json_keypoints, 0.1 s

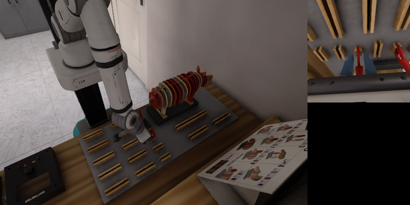R 513 109 820, 0 42 -91, -100 1 1, 24. Base. Camera 853 -107 1495, -55 38 -74, 55 84 3
{"arm": {"points": [512.7, 58.7, 929.2, 534.6, 108.9, 820.2, 490.8, 109.4, 820.4]}, "base": [0.0, 0.0, 0.000]}

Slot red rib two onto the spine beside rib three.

{"arm": {"points": [512.8, 58.8, 928.5, 522.8, 109.2, 819.6, 502.8, 109.4, 819.7]}, "base": [-0.1, 0.0, 0.000]}
